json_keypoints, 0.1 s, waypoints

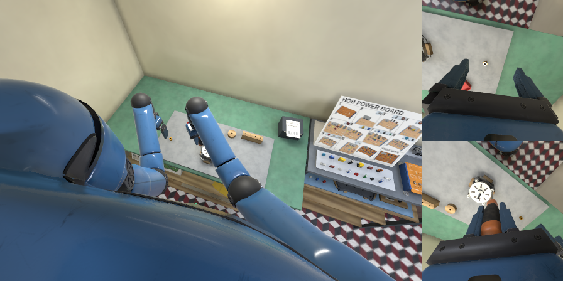R 427 242 224, 0 0 -100, -77 64 0, 30. L 400 480 165, 0 0 -100, -10 99 0, 94. Base. Head 25 60. Camera 89 28 912, 45 21 -87, 43 -90 0
{"right": {"points": [426.6, 242.1, 343.9, 446.3, 226.2, 223.9, 407.8, 258.2, 223.8]}, "left": {"points": [399.8, 479.8, 284.8, 393.8, 536.6, 164.8, 405.4, 423.2, 164.7]}, "base": [0.0, 0.0, 0.000], "head": [0.441, 1.053]}

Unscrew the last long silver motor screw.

{"right": {"points": [428.0, 241.7, 340.6, 450.3, 242.3, 220.5, 405.1, 240.8, 220.6]}, "left": {"points": [401.3, 479.9, 284.6, 395.3, 536.7, 164.7, 406.9, 423.3, 164.5]}, "base": [0.2, -0.4, 0.001], "head": [0.438, 1.053]}
